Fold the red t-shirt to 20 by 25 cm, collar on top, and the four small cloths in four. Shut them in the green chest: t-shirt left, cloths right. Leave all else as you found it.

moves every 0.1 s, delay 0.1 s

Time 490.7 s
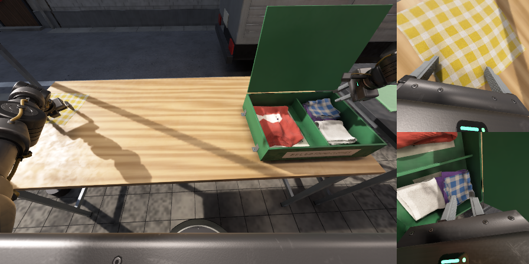C552 R649604379505587549492452587030e645537285 L314642390462581545576500565108e381573311 E500552

L517507489498500498500
L521509486497500498500
L525511484497500497500
L530514482496500496500
L533516480496500496500
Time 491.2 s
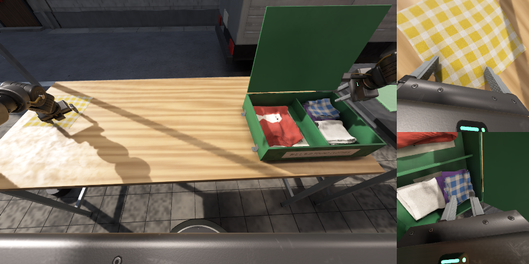C552 R649604380505587549492452587030e644537285 L323643385462582543575500566108e366563302 E500552

L534519478495500496500
L534521477495500495500
L534524477494500495500
L533526477494500494500
L533527476494500494500
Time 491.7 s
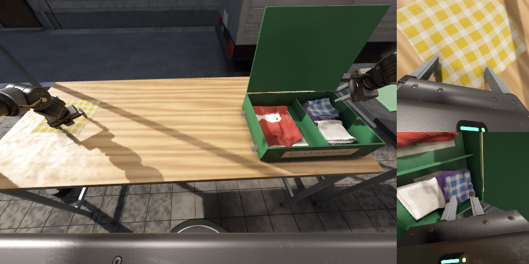C552 R649604380505587549492451587030e644538286 L339643376463584540574500567108e358559294 E500552

L530528477493500494500
L528529478
L523528480494500494500
L519528482494500494500
L512527487
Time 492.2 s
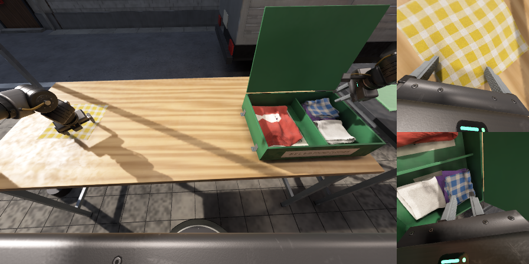C552 R649604380505587549492451587030e643538286 L352643368465586537573500568108e355558291 E500552

L507527491
hold
hold
hold
L501522495
L502518494
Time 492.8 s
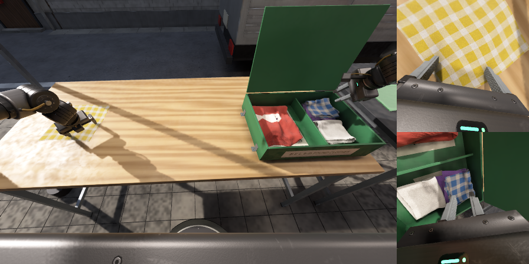C552 R649604380505587549492451587030e643538286 L354643366466587536573500568108e355558290 E500552

L501514494
L501511494
hold
hold
hold
hold
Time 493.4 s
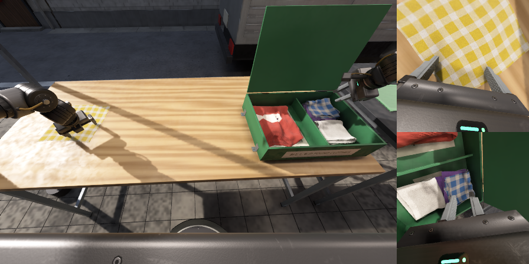C552 R649604379505587549492452587030e644537285 L356643364468588535573500568108e355557289 E500552

L499507498
L500504497
L502503497498500498500
L507503496498500498500
L513503495498500498500
L518503494497500497500
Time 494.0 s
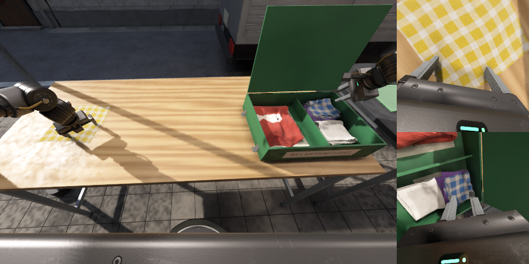C552 R649604379505587549492452587030e645537285 L358643363470589533573500568108e356557288 E500552

L523503493497499497500
L528503491496499496500
L531503491496500496500
L532503490496500496500e509499511
L533503490496500496500e508497511
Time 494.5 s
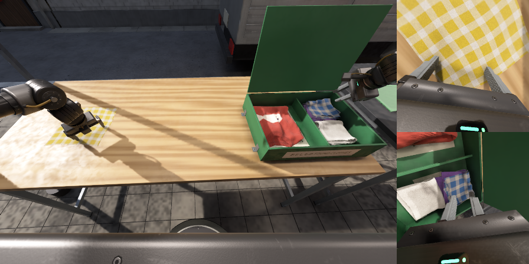C552 R649604379505587549492452587030e645537285 L369643359474592528573500569108e358557292 E500552

L533503490495499495500
L532503490495499495500
L533503490496499496500e510494513
L532503490496500496500e512490514
L533503490496500496500e513487516
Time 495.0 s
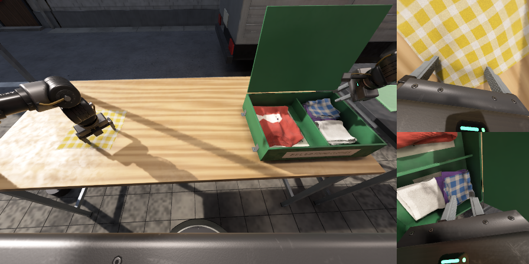C552 R649604379505587549492452587030e645537285 L385643354480596521572500570108e362555297 E500552

L532502491496500496500e513492514
L531502491496500496500e511498512
Re500500500 L526502492496499496500e511496510
L522502493497499497500e510492509
L517502494498500497500e509494508
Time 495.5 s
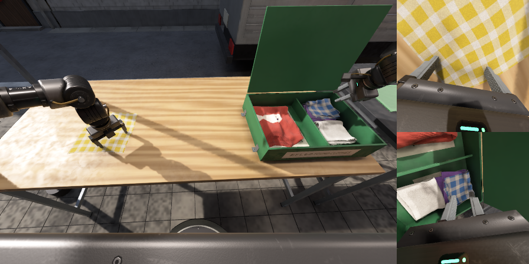C552 R649604379505587549492452587030e645537285 L401643349486598515571500570108e369551304 E500552

L513502496
L506502498499500499500
hold
hold
L503502500
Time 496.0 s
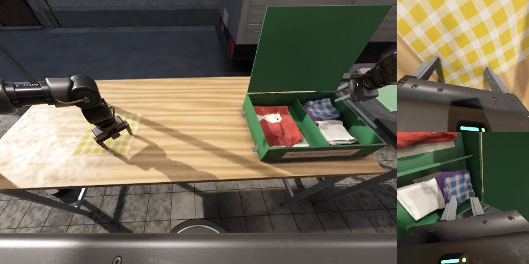C552 R649604379505587549492452587030e645537285 L406644348488599512571500571108e371549306 E500552

L508502500
L513502500
L518502499
L522502499
L527502499
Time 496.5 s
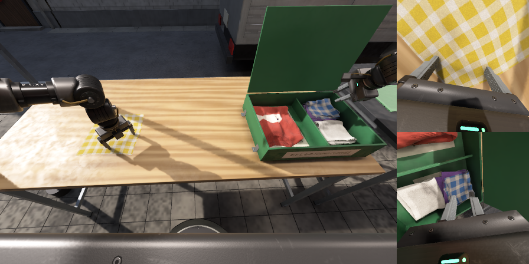C552 R649604379505587549492452587030e645537285 L410644347488599512571500571108e374550309 E500552

L531502498500500499500e524493517
L534502498e527490518
L535502498
L536502498
L536502498499500499500
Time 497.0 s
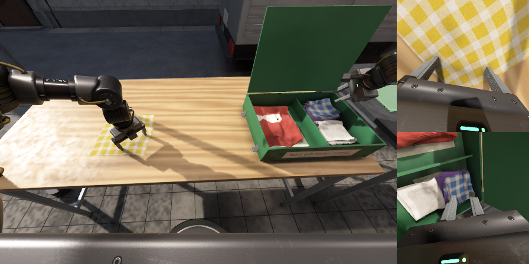C552 R649604379505587549492452587030e645537285 L425643346488599512570500571108e385547317 E500552

L535502498
L536501498e534494515
L535501498e535490514
L535501498e533494512
L535501498e531500510
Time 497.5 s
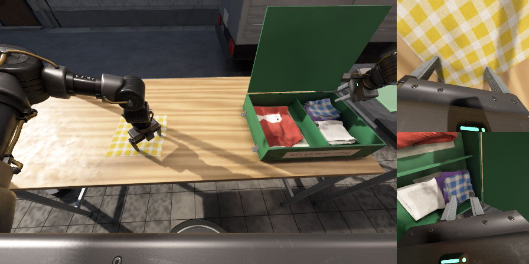C552 R649604379505587549492452587030e645537285 L443644345489599511570500571108e400546324 E500552

L535501498
L536501498
L536501498500499499500
L536501498
L535501498e535499505
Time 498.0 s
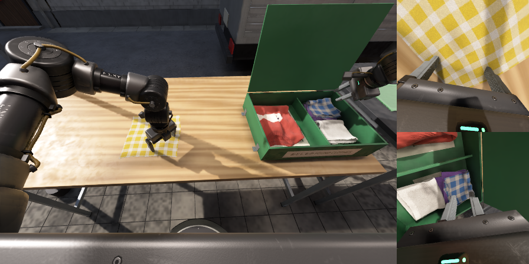C552 R649603379505587549492452587030e645537285 L461642344489599511570500572108e416545328 E500552

L536501498e537493504
L536501498500500499500e539492502
L536501498e535498501
L535501498
L535501498
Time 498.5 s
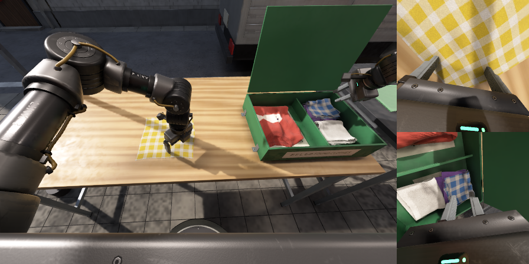C552 R649604379505587549492452587030e645537285 L478643343489599510569500572108e434544330 E500552

L535501498
L535501498499500499500
L533501498
L529501498
L524501498
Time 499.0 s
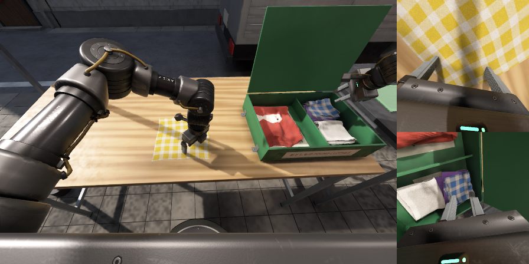C552 R649604379505587549492452587030e645537285 L495644342490599509569500572108e449546329 E500552

L520500499
L515500499500500500500
L511501499
L506501500
hold
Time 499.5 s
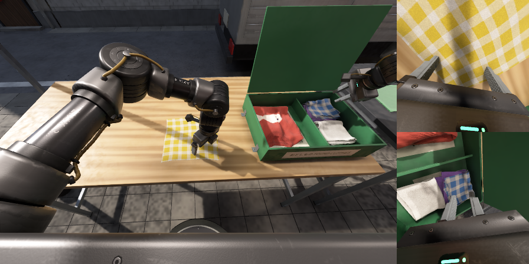C552 R649604379505587549492452587030e645537285 L505644341490599509569500572108e458548327 E500552

hold
hold
R492497496500499500500 L499497500500500500497
R484493492500498500503 L499494500500500500494
R474488488500497500500 L498489499e500486499
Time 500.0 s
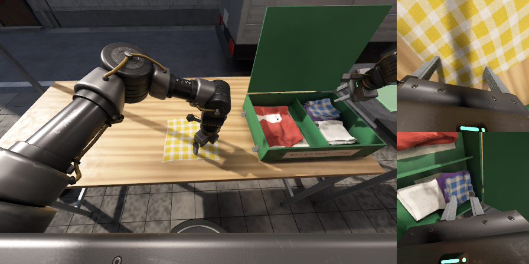C552 R647604378505587549491452587030e645537284 L505643341490599509569500572102e459547327 E500552

R466486485500497500506 L497486498501499500497e498481499
R460488482499496500500 L496485497
R457491481499496500500 L495486497500499499493
R455495482499495501500 L493487497500498498500
R453497482499495502504 L489487497500497497494e482485502
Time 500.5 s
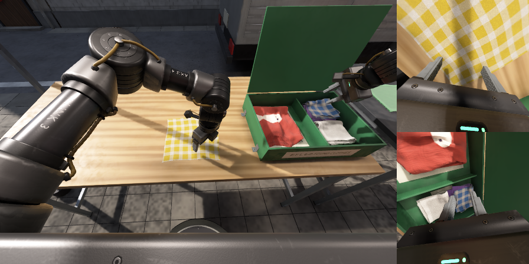C552 R629598370502587549486452587036e647535280 L504636340491599510568499573092e457541327 E500552

R453498482499495502500 L485487495500497496500
R452498481499494502500e496493504 L482487494500497496493
R451499482499494502500 L479489492500497496500
R451499483499494502503 L478491492500497496494
R452500482499495502500 L477493492500497496500
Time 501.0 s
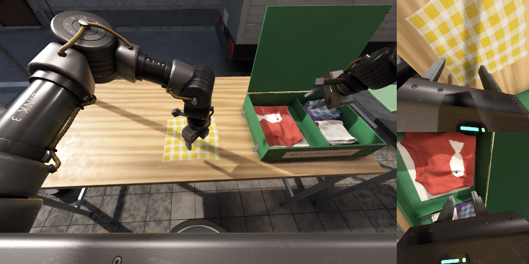C552 R605597361495588548479453585043e646533280 L496630337497599510564494577073e445535328 E500552

R452500482499495502500 L478494492500497496495
R452500482498494501500 L479496492499497496500
R453501481496494501500e482486521 L479498492499497497495
R453504481495494500500 L479501491498497497500
R453507480494494500500 L478501490498497498496
